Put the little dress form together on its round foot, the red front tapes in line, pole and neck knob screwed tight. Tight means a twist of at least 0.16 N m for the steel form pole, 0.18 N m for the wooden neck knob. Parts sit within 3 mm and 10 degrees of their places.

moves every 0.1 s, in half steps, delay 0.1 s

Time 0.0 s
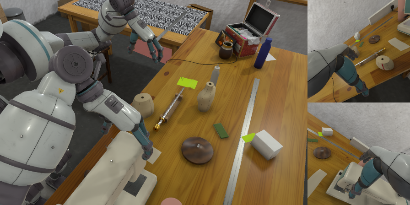C545 R482630346500600500588500452119t521487652i530630654m506630654e406631272 L492647476500600500412500548119t521513652i530370654m506370654e424672555

hold
R500496500 L500496500
R500490500e498490501 L500490500e500492500
R500480500e498480501 L500480500e501484498
R498468501e495470503 L498470501e500474500
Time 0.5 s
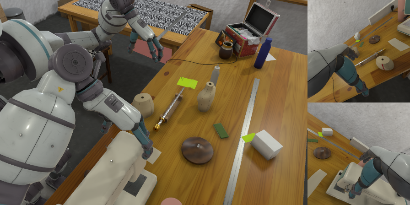C545 R482627346500600500588500452119t521487652i530630654m506630654e406629273 L492645476500600500412500548119t521513652i530370654m506370654e424670554

R498462501e495466505 L498462501e500464500
R500452500e496458505 L500454500e502456501
R500446500e496454507 L500446500e504450501
R500444500e498452508 L500442500e505446504
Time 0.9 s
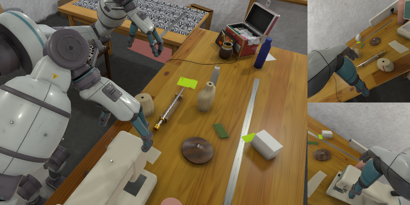C545 R482618346500600500588500452119t521487652i530630654m506630654e405620274 L492635476500600500412500548119t521513652i530370654m506370654e425661555

R500446500e496454505 L500446500e503450503
R500450500499500498500e496456505 L500450500499500498500e501452502
R500460500e497464503 L500460500e499462502
R500466500e497470503 L500466500500500500500e500468500
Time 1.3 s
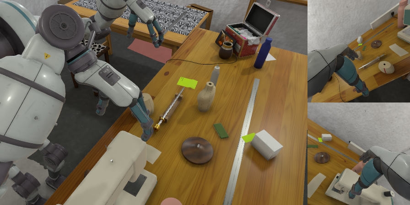C545 R482608346501600500588499452119t521487652i530630654m506630654e404613275 L492625476501600500412501548119t521513652i530370654m506370654e426653555

R500462500e496466505 L500464500e501464498
R500454500e496458505 L500454500e500456500
R500452500e496458505 L500452500e500454500
R498450499e496456507 L500452500e500454500
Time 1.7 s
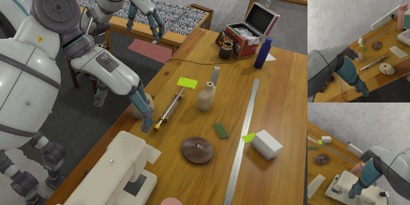C545 R482598346501600500588499452119t521487652i530630654m506630654e404603276 L492616476500600500412500548119t521513652i530370654m506370654e426642555

R500452500e496458507 L500452500e500454500
R500452500e496458507 L500452500e498454501
R499452502e495458509 L500452500e498454501
R498452501e493456509 L500452500499500498500e496454501
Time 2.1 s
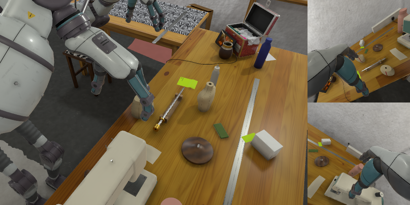C545 R482587346501600500588499452119t521487652i530630654m506630654e403594278 L492605476500600500412500548119t521513652i530370654m506370654e426632555

R498454499e492458508 L500454500e496456501
R500456500e492460508 L498456499e496456501
R500456500e491460510 L500456500e498456499
R500458500e489462509 L499458502e496458501
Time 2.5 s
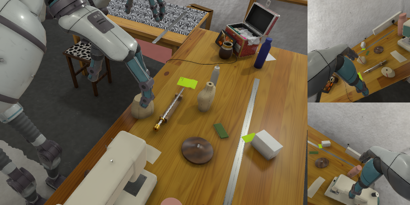C545 R481578346501600500588499452119t521487652i530630654m506630654e401585280 L492596476501600499412501548119t521513652i530370654m506370654e425622555

R500460500e487464511 L499460502e494458500
R500458500e486462513 L498456499e493452502
R498458499e484462514 L498458499e493452502
R498464499e481466516 L500462500e491454502
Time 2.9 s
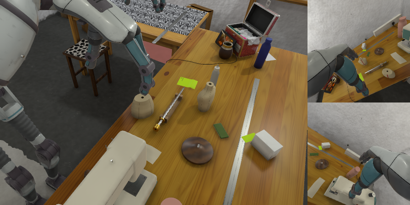C545 R481569346501600500588499452119t521487652i530630654m506630654e398577282 L492587476501600499412501548119t521513652i530370654m506370654e424612556

R500472500e477470516 L502470501500500500500e489460501
R502482499e477478516 L502478499e487464501
R504496499499500502500e488496515 L502492499501500502500e491476502
R504508499501500502500e499514512 L502502499
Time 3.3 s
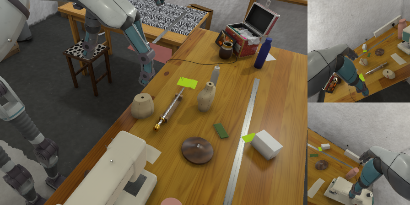C545 R481564346501600500588499452119t521487652i530630654m506630654e395573285 L492582476501600500412501548119t521513652i530370654m506370654e422606556

R504510499e505516505
R502498499
hold
hold
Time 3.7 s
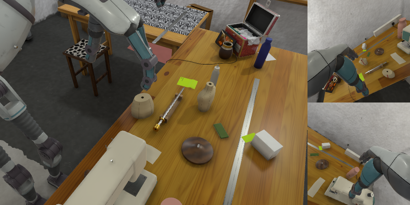C545 R482566346500600501588500452119t521487652i530630654m506630654e394575287 L493583475499600500412499548119t521513652i530370654m506370654e422605556

hold
B505504505
B515511515
B526519527
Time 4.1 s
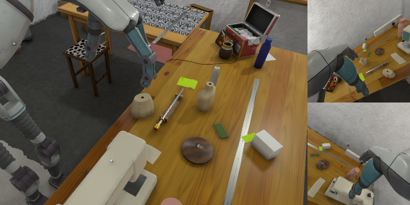C545 R483565347501600501588500453119t521486652i530630654m506630654e396575287 L492582477500600500412500547119t521513652i530370654m506370654e422605557

B535526537
B542532544
B545535548
B545535548
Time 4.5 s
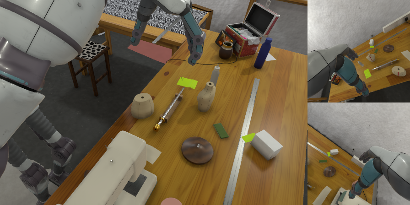C545 R515566372500600501594500465119t521486652i530630654m506630654e436575301 L507583502500600500406500535119t521513652i530370654m506370654e425605572

B541531544
B535526537
B526520528
B515512517
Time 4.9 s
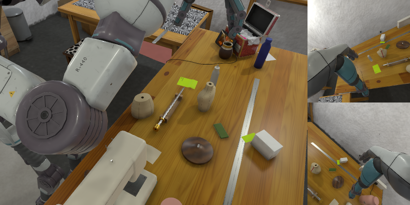C545 R538566397499600500597501475119t521486652i530630654m506630654e467575317 L516583525499600499403500525119t521513652i530370654m506370654e426605585

hold
hold
hold
hold
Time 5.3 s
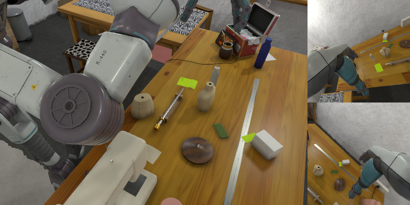C545 R539566399500600500597500477119t521486652i530630654m506630654e470575319 L515583527500600500403500524119t521514652i530370654m506370654e426605586

hold
hold
L503502503
hold
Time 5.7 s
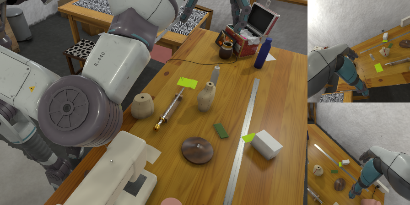C545 R539566399500600500597500477119t521486652i530630654m506630654e470575319 L516583527500600500403500524119t521513652i530370654m506370654e426605586

hold
hold
R501502502495492503500t500501500i500499500m500499500e498478491 L502510492501508502500t500499500i500501500m500501500
R503504505490484508500t500504501i500496501m500496500e496454484 L507522483501518504500t500496501i500504501m500504500
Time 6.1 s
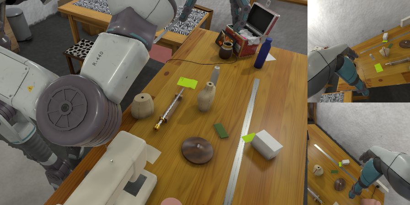C545 R538566399500600500597500477119t521486652i530630654m506630654e470575319 L515583526500600500403500524119t521514652i530370654m506370654e426605586

R502502507484472514500t500507501i500493501m500492500e495430482 L510536470502532509500t500493501i500507501m500508500
R500504508480462521500t500509501i500491501m500490500e495414486 L512546458504544509500t500491501i500509501m500510500
R500506508477456523500t500510500i500490500m500489500e492402490 L510554447504552509500t500490500i500510500m500511500
R500508508475454522500t500511500i500490500m500489500e491396495 L510558442504556509500t500489500i500510500m500511500
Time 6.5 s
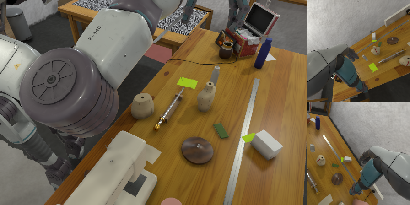C545 R538567400488598482599513502101t522497653i530618655m506619654e469556316 L517593518493600504415492552101t522503653i530382655m506381654e428602587

R500504506477452525500t500511500i500490500m500489500e496412507 L510556442502558509500t500489500i500510500m500511500
R500506506479452525500t500511500i500490500m500490500 L510556442500558506500t500489500i500510500m500510500e531490492
R500508506480452526500t500511500i500490500m500490500e508460525 L510554441497556503500t500489500i500510500m500510500e538506483
R501506504480452526500t500511500i500490500m500489500e505454526 L508552440497556503500t500489500i500510500m500511500e542518474
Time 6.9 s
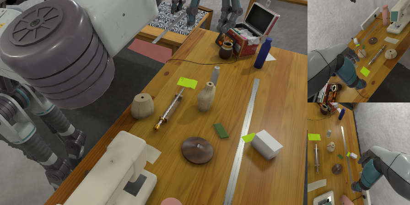C545 R538568400481591463591530529077t522509653i530606655m506607654e469545318 L518603507491599509440487579077t522491653i530394655m506393654e432598587

R499504502480452526500t500510500i500490500m500489500 L506548441497556503500t500490500i500510500m500511500e549530466
R497506503482452526500t500509500i500489500m500489500e509468529 L504548441496556501500t500491500i500511500m500511500
R498508499484452529500t500509500i500489500m500489500e505464526 L504550441496556499500t500492500i500505500m500505500
R501500498486452527500t500509500i500494500m500494500e507468529 L502548438496556499500t500498500i500505500m500504500
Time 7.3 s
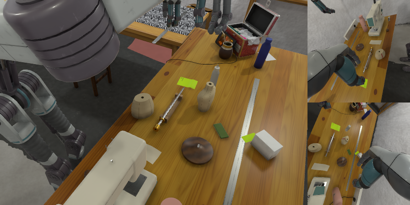C545 R537570400481580444568552551051t522522653i530593655m506593655e470537324 L519614495493599511477488597051t522478653i530407655m506407655e442604580

R501500498488452528500t500509500i500494500m500495500e504466530 L500548438496556499500t500498500
R499506496490452530500t500501500m500498500e506470531 L499550435496558499500i500504500
R501502496492450531500t501510498i500488498m500494499e502464530 L499548437495558496500t500492499i500506499m500503499e546526453
R502504494493452531500t500501500i500498500m500498500e504476530 L498548439495558496500t500498500i500499500m500501500e544510462
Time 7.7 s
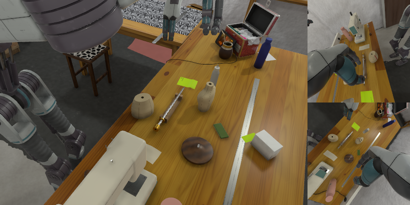C545 R538570398489571430529570566033t522531653i530583655m506585654e472528332 L519626480500600509524491597043t522474653i530412655m506410654e455615566

R502500494496452530500t500505499i500497499m500498499e502474530 L497546441495556496500i500498500e542504462
R502502492500452531500t499498501i500504501m500501501e503480528 L496548441494556498500m500499500e543498464
R505502491502452532500i500503500e501474527 L497548443494554498500m500499500e543486470
R505504489504452532500e503486526 L494550445494554498500e542492468
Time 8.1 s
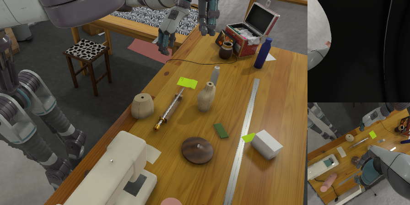C545 R539570397499569427488572568031t522532653i530583655m506585655e472523338 L518636467504600504561494579043t522474653i530410655m506410654e464614559

R508502488508452531500e502484523 L496550447495554496500e541494464
R508502488512452532500e503492519 L494550446495554496500e544486462
R508502486514454531500e502490517 L495550449496554499500e547478463
R511506484519454528500e505504512 L495554451496554499500e548478459
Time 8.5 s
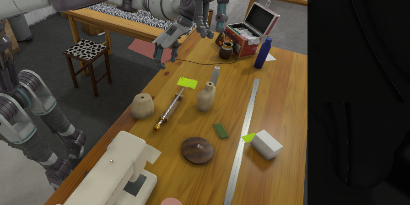C545 R541571394507575434450560563032t521532653i530584654m506585655e473521342 L517647456506600498587495549043t522474653i530410655m506410654e473612551

R513504483522454525500e503504505 L497556451498554499500e550478456
R514506481527454524500e502504501 L499558452498554499500e551474452
R514510481530456521500e503514490 L500562454500556500500e551478443
R516512479533458515500e503528480 L503564459500558500500e550474439
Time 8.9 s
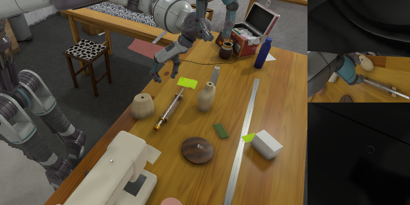C545 R544572391512588454422537550032t521532653i530584654m506585655e474522341 L516660446505600494599496511043t522474653i530410655m506410654e484607541

R518518478535460508500 L508566463501556502500e551470435
R521524477539460502500 L513566466503554503500e553466429
R521542477538462498500e491526456 L518568474508552502500e549464426
R520552481535466493500e487522455 L522562481508548500500e547462428
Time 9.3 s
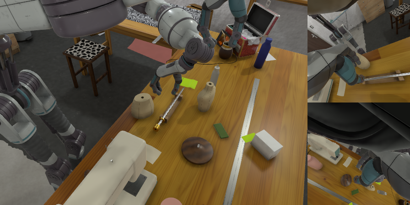C545 R548579388519597484408523533032t521532653i530584654m506585655e473530334 L518674439500600495596498471043t522474653i530410655m506410654e494601526

R514548485527474491500e488522459 L524544490506538500500e537462442
R508542492518482495500 L516530496506526500500e526470457
R505522497509492496500 L509514498e515480477
hold
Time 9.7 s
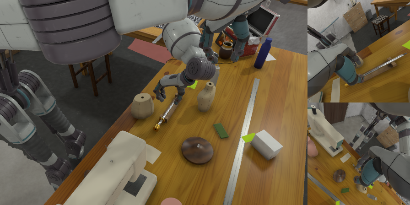C545 R551587387524597501405523523032t521532653i530584654m506585655e472533328 L522681438499600499588500452043t522474653i530410655m506410654e499595517

L499500502500500500500
hold
hold
L499510498t500498500i500502500m500501500
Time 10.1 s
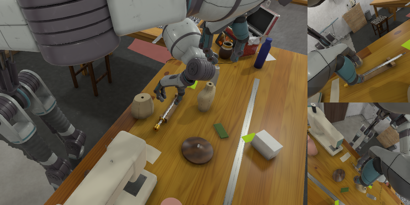C545 R551587387524597501406523524032t521532653i530584654m506585655e471534327 L522682438499600499588500452043t522474653i530410655m506410654e500594516

R500500500 L499524498t500495500i500506500m500505500
L496542499t500495500
L498554499t500495500i500506500m500505500
L498560499t500496500i500506500m500505500
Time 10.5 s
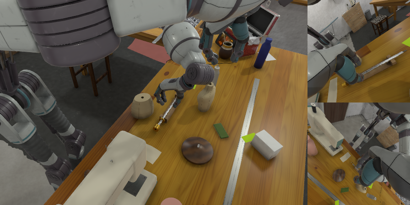C545 R551587387524597501406523524032t521532653i530584654m506585655e471534327 L521690438499600500588501452032t522468653i530417655m506415654e499598514

L501556498498498499500t500496500i500506500m500505500
L498544499t500496500i500506500m500505500
L500530500t500496500i500506500m500505500e500506494
L500516500t499496500i500506500m500505500e502500494
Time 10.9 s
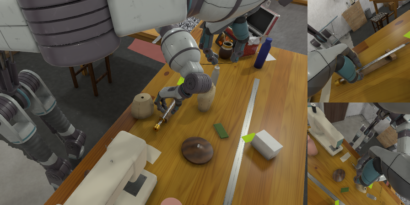C545 R551587387524597501406523524032t521532653i530584654m506585655e471534327 L521699438499600499588500452022t522464653i530423655m506420654e498603513

Lt499495500i500506500m500505500
Lt500495500i500501499m500505500
Lt500495500m500505500
Lt500495500
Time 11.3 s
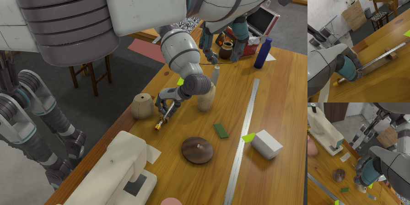C545 R551587387524597501406523524032t521532653i530584654m506585655e471534327 L521700438499600499588500452011t521458653i530427654m506427655e498603512

Lt501494498i500507499m500501499
Lt502485494i500513496m500504497
Lt503478491i500517494m500507496
Lt502480493i499515495
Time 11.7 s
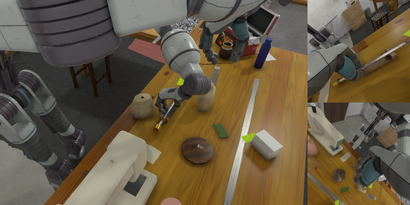C545 R551587387524597501406523524032t521532653i530584654m506585655e471534327 L521700438499600499588500452007t522456652i530429654m506428654e498603512

Lt502479492i499516494m501507497
L500498500t502478492
L498494499t502479492
L498482499
L500470500t502480493i499514495m500506498
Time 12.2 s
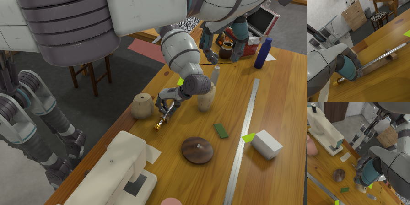C545 R551587387524597501406523524032t521532653i530584654m506585655e471534327 L521700438499600499588500452006t521456652i530430654m506428654e498603512

L500454500
L500444500t502481494
L500448500t502482494i500513495m500506497
L500464500t502483494i500512495m500505497
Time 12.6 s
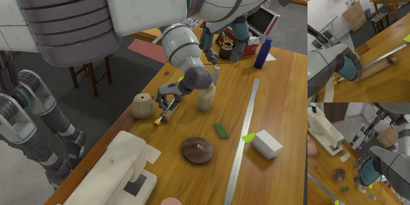C545 R551587387524597501406523524032t521532653i530584654m506585655e471534327 L521689438500600498588499452006t521456653i529430655m506428654e499598516

L500484500t502484495i500511496m500504498
L501494498t502485495
Lt502484495
hold
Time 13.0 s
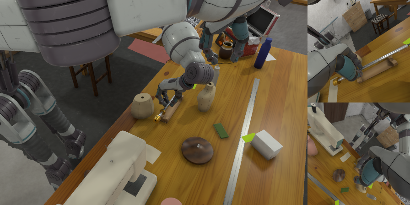C545 R551587387524597501406523524032t521532653i530584654m506585655e471534327 L521686438499600499588500452007t521456653i530430655m506428654e499597516

L502496501501502498500
L508486500502504494500t502485495
L517472498503508490500e509474498
L533452494503514480500e514458495
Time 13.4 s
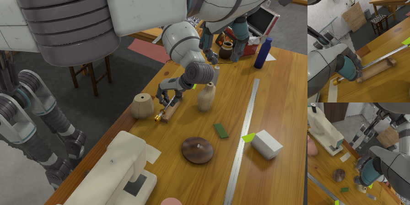C545 R551587387524597501406523524032t521532653i530584654m506585655e471534327 L522685438501600499587499451007t521456653i530430655m506428654e500597516

L544436491504522472500e516448496
L551424487505526466500e521426491
L551426487506526462500e522414487
L550428485507528460500e516422488
